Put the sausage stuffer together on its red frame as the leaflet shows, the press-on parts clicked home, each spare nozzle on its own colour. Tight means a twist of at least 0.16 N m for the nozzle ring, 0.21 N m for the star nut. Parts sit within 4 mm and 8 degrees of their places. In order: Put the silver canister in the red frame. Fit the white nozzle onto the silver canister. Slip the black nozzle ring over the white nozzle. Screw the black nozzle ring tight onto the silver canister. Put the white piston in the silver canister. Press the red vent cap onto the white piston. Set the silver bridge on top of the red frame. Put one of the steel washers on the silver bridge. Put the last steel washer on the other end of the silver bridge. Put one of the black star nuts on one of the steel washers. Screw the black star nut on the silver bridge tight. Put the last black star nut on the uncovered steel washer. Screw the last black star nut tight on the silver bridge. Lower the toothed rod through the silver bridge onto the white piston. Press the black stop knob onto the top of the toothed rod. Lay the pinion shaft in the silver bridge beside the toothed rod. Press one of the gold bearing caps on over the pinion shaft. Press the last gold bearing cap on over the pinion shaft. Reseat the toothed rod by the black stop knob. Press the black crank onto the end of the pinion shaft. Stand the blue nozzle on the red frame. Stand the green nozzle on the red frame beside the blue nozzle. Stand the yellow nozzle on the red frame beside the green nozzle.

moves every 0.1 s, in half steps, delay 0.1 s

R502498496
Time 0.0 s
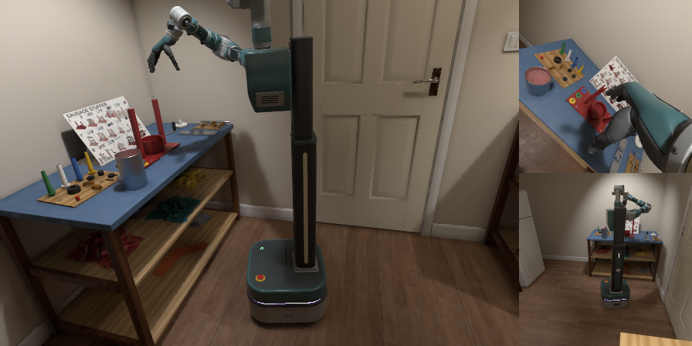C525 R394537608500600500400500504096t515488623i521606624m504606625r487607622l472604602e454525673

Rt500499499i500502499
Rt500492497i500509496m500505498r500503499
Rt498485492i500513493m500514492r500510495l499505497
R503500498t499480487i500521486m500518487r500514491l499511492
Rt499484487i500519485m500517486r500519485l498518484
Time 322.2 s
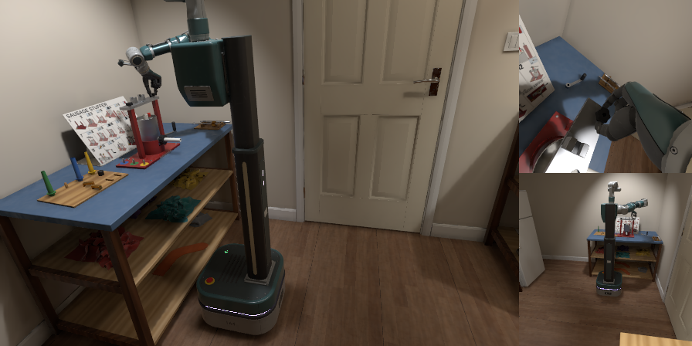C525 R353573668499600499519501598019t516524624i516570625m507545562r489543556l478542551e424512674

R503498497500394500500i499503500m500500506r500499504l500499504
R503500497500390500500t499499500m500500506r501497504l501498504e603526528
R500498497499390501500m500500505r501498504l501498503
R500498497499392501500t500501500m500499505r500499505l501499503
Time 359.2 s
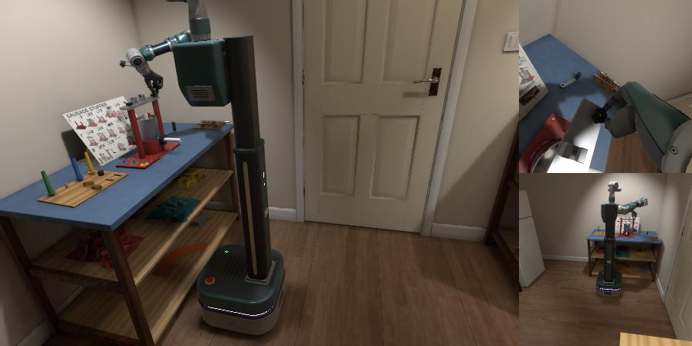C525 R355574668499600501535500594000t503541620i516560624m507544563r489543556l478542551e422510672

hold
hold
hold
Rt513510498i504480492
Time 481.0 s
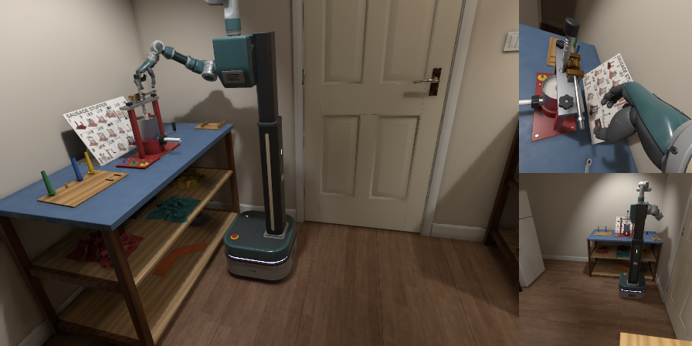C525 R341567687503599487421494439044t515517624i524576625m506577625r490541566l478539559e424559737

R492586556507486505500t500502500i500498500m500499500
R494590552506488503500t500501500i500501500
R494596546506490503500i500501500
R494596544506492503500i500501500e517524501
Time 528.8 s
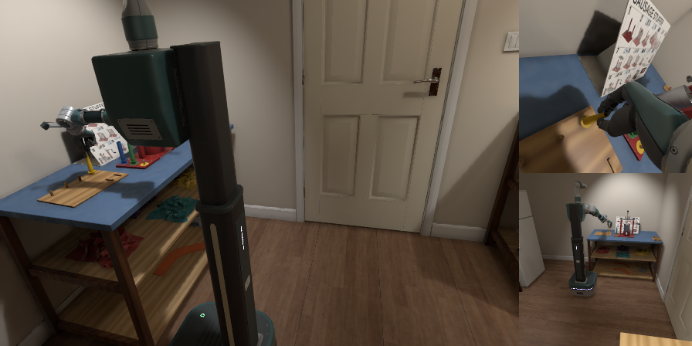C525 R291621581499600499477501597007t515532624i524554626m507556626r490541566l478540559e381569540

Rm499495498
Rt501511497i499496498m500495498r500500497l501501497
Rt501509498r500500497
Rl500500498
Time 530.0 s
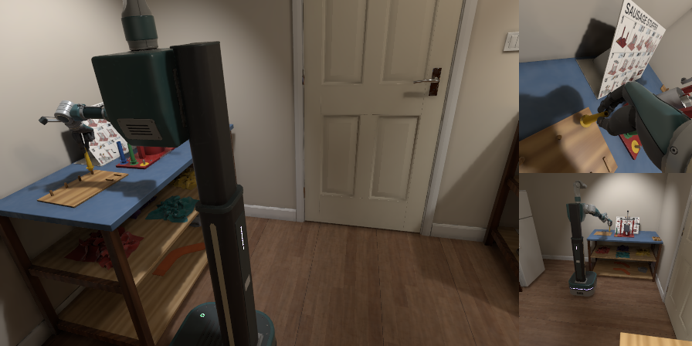C525 R292614581498600499477501597004t516536624i524556625m507554626r490542557l478542552e382568543

R561474505
R584488512
R598496516t500511497i498493498m499494497r499501499
R605500520t500512496i498493497m499493496
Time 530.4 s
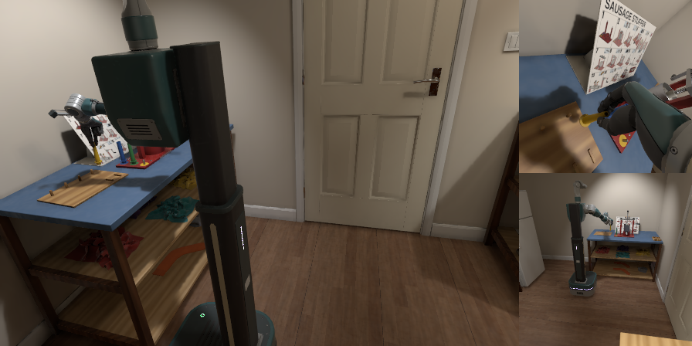C525 R305609584498600499476500597004t516536624i524556625m507554626r490542556l478542551e393572550

R606502523t500513496
R604502529e599502545
R603502535e599490542
R598502539m500493497
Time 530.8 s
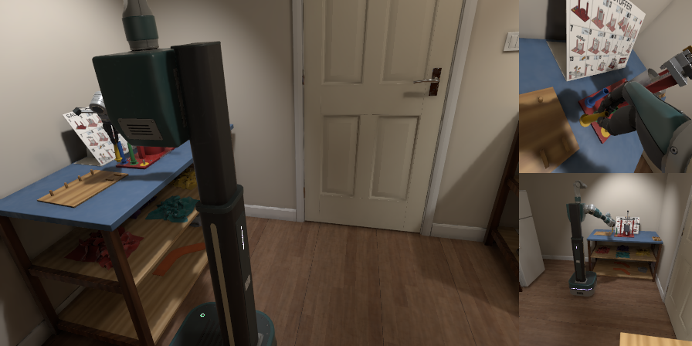C525 R327609590498600499477500597004t515536624i524555625m506554625r489543556l478542551e414576560

R591502540t500511497i499494498m500494498
R576500537t500509497i499495498m500495498
R556498527
R534498517
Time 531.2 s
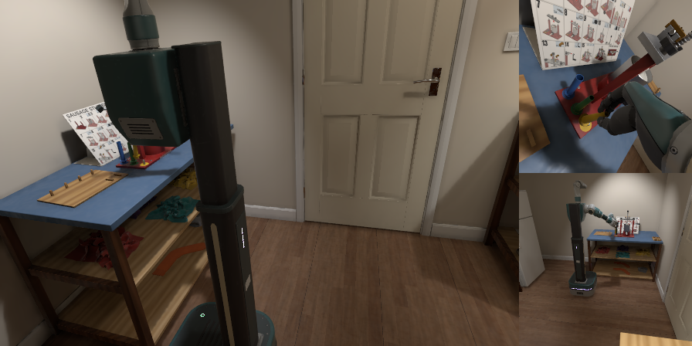C525 R345610598498600499477500597004t515536625i524555625m507554626r489543556l478542551e433572566

R516498505
hold
hold
R501498498501500498500
R501500498503500495500
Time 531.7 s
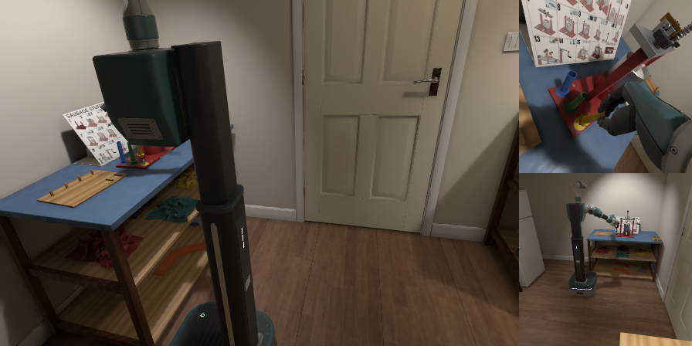C525 R347610600498600499476501597004t515536624i524555625m507554626r489543556l478542551e438570568

R500502496503500492500
R500502496502500489500
R499502497502500489500
R499500497
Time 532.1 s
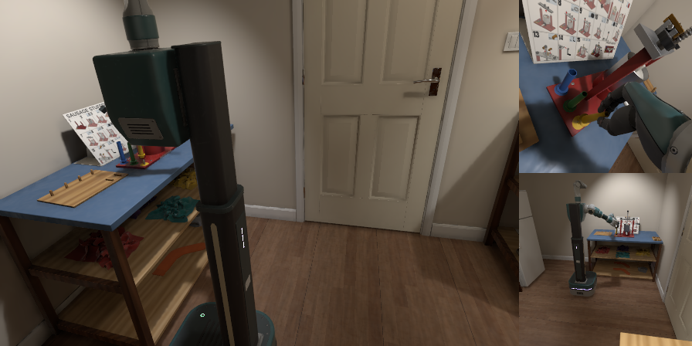C525 R348611600504600500476500597004t515536624i524555625m507554626r489543556l478542551e435571567

R499500497
R502502497
R502508497
R502510497
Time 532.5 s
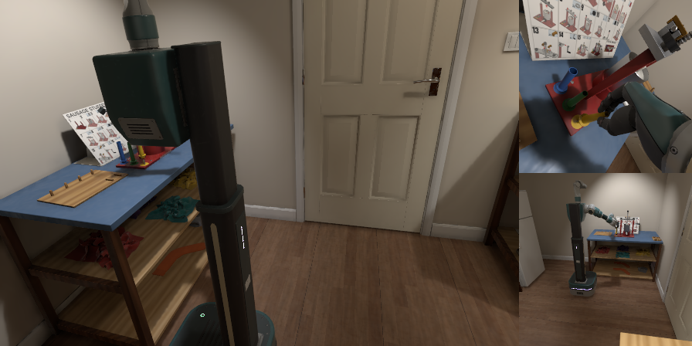C525 R347611600506600501477501597004t515536624i524555625m507554626r489543556l478542551e434571567

R501510498
R501508498
R501508498
R502508497
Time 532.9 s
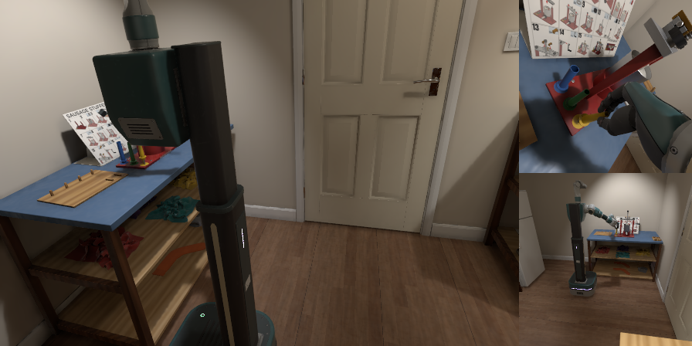C525 R347614600506600501477501597004t515536624i524555625m507554626r489543556l478542551e434572567

R502510497
R502510497
R501510498
R501510498
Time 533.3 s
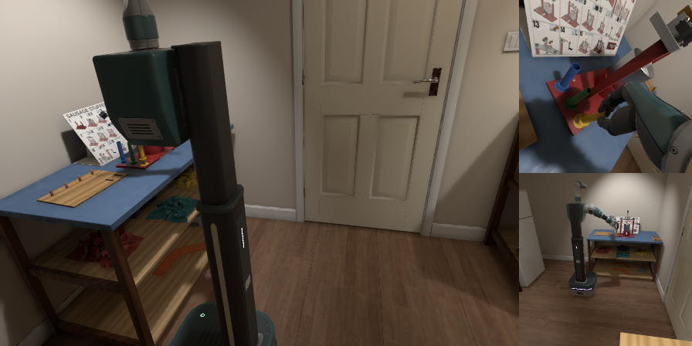C525 R347616600506600501477501597004t515536624i524555625m507554626r489543556l478542551e434573566

R501510498
R500508496
R500508496
R501508498
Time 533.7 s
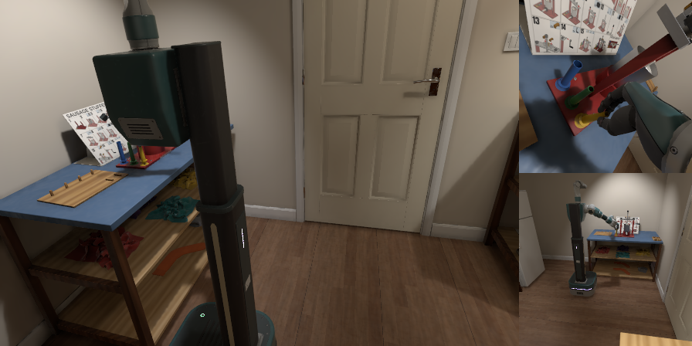C525 R347618600506600501477501597004t515536624i524555625m507554626r489543556l478542551e434574566

R501508498
hold
hold
Rt500505499i499497500m500497499
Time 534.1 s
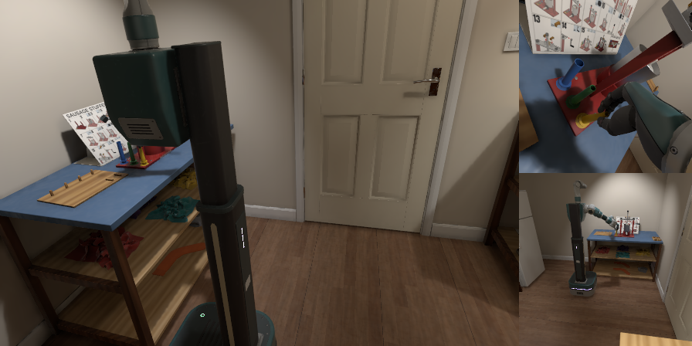C525 R347620599506600501477501597004t515536624i524555625m507554626r489543556l478542551e434574565

Rt500501500i500500501m500499500
Rt500499500i500501500m500501500
Rt500499500i500502499m500502500
Rt500498500i500503499m500503500
Rt500497500i500503500m500503500
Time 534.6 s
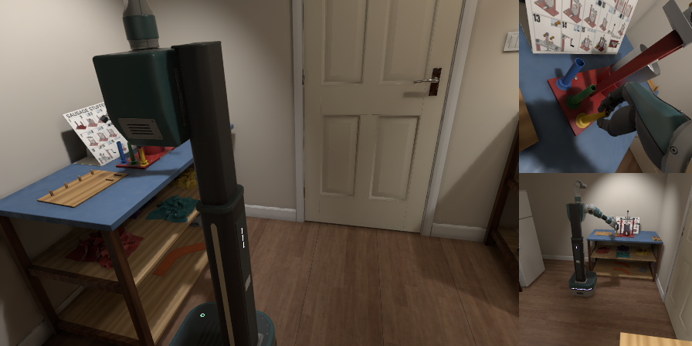C525 R347620600506600501477501597008t515533625i524557625m507556626r489543556l478542551e434574565

Rt500493499i500508500m500511499r500499504l501498502
Rt500495499m500509499l500499503
Rt500497500i500505500r501497504l501498505
Rr500499505l500499504
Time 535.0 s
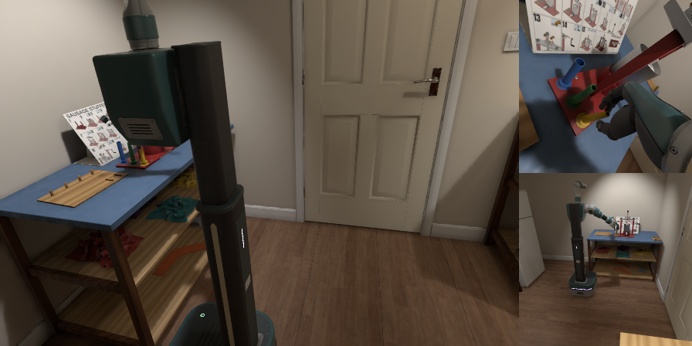C525 R347620599506600501477501597022t515528624i524565625m507565625r490542559l478541554e434574565

R503490499r500499505
R504472498r500500504l500500502
R512464500
R525470501r500500502l501500502
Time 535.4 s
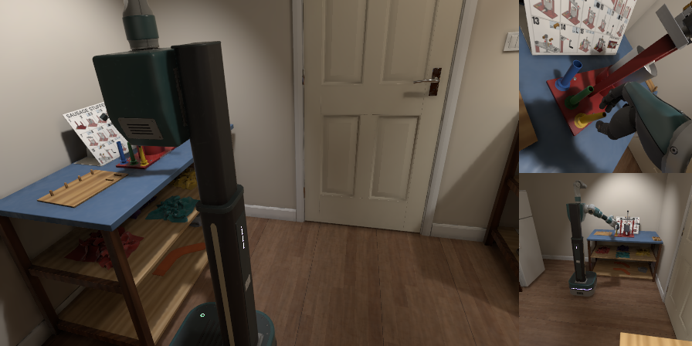C525 R348617600506600501477501597023t515527625i524565625m507566625r490540565l478540557e434574566

R546482505e545470518
R567488509
R580490512l500499501
R586490513
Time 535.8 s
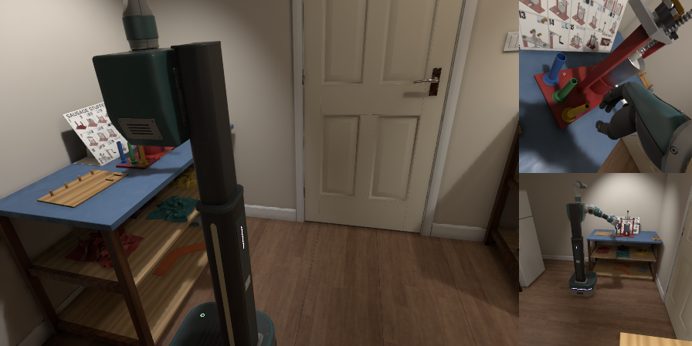C525 R359613602506600501477500597023t515527625i524565625m507566625r490540566l479540559e444567569

R578490511
R566492508
R543494503
R519496500
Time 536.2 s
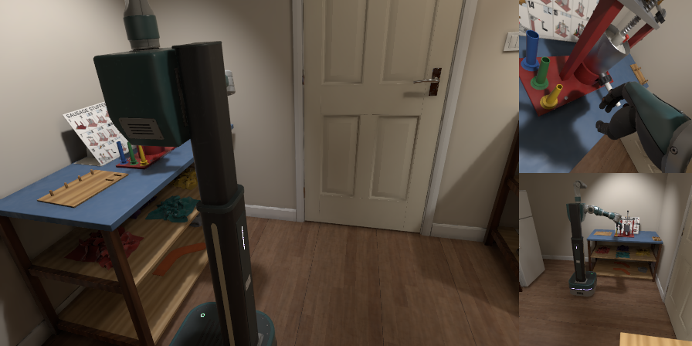C525 R374612604506600501477500597023t515527625i524565625m507566625r490540566l478539560e459553573

hold
hold
hold
hold
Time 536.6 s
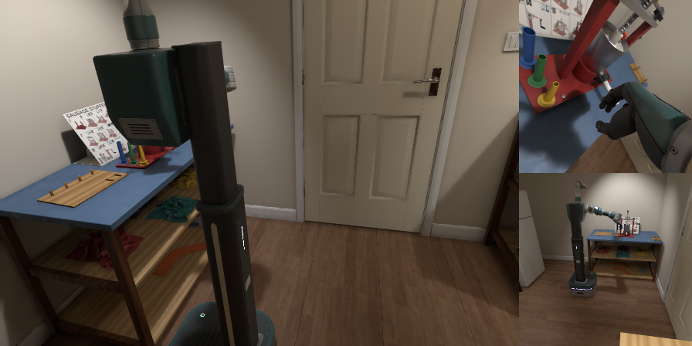C525 R375612604506600501476501597023t515527625i524565625m507566625r490540566l478539560e461549573

hold
hold
hold
hold
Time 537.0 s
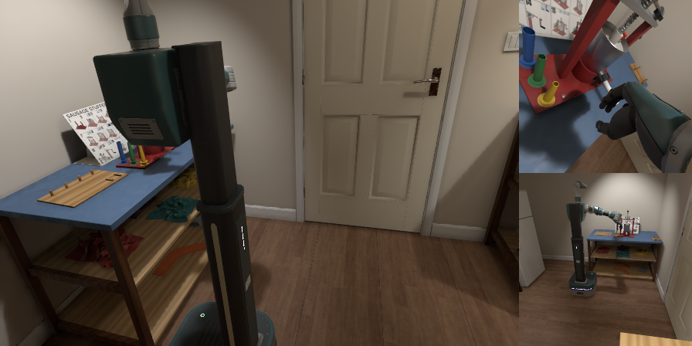C525 R375612604506600501477501597023t515527625i524565625m507566625r490540566l478539560e461549573

hold
R501498498
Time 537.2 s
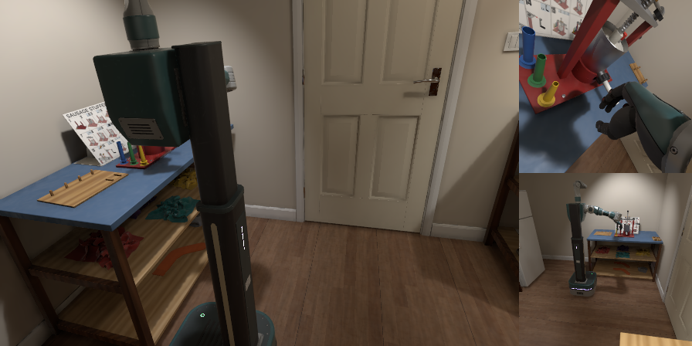C525 R375612604506600501477501597023t515527625i524565625m507566625r490540566l478539560e461549573

done
